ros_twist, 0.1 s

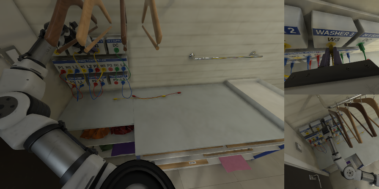R 932 228 409, 74 -30 -61, -1 -90 43, 12. Base. Camera 252 -9 609, 74 -8 -67, -11 -99 0

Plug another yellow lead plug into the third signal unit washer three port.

twist: {linear: {x: 0.018, y: 0.000, z: -0.004}, angular: {x: 0.00, y: 0.00, z: 0.00}}
gripper: {position: 0.000}
cmd_vel: {linear: {x: 0.000, y: 0.000}, angular: {z: 0.00}}
